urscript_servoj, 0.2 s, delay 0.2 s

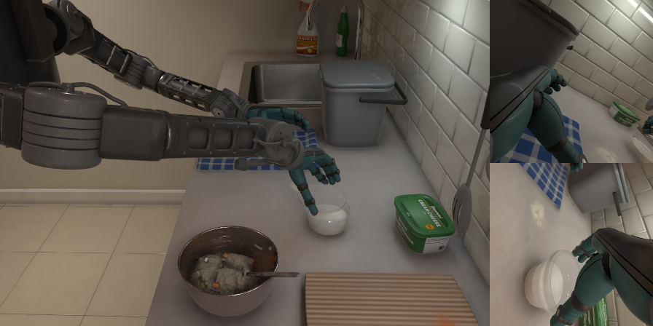R joints 94 33 -114 79 88 -22 -28, 700 -116 84, 46 -13 -88, 34 94 4, 96, tips 13 -10 124, 21 105 125, 4 102 126, -12 99 122. L joints 20 48 -39 95 26 -1 93, 630 191 75, 40 -86 -32, -92 -35 -20, 96, tips 15 25 116, 21 -118 116, 4 -119 118, -13 -120 114. Torso joints 491. Camera 597 -909 623, -6 86 -50, 100 5 -3
servoj([1.6374, 0.5712, -1.9953, 1.3743, 1.5388, -0.3846, -0.4818]) # right
rq_move(0) # right
set_thumb([0.013, -0.010, 0.124]) # right
set_index([0.021, 0.105, 0.125]) # right
set_middle([0.004, 0.102, 0.126]) # right
set_ring([-0.012, 0.099, 0.122]) # right
servoj([0.3562, 0.8334, -0.6852, 1.6503, 0.4543, -0.0201, 1.6231]) # left
rq_move(0) # left
set_thumb([0.015, 0.025, 0.116]) # left
set_index([0.021, -0.118, 0.116]) # left
set_middle([0.004, -0.119, 0.118]) # left
set_ring([-0.013, -0.120, 0.114]) # left
set_torso([0.491])

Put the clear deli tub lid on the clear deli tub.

servoj([1.6174, 0.5668, -1.9896, 1.3553, 1.5446, -0.3752, -0.5045]) # right
rq_move(36) # right
set_thumb([0.014, -0.004, 0.125]) # right
set_index([0.020, 0.100, 0.126]) # right
set_middle([0.004, 0.101, 0.126]) # right
servoj([0.3564, 0.8342, -0.6861, 1.6504, 0.4548, -0.0194, 1.6234]) # left
set_thumb([0.015, 0.025, 0.115]) # left
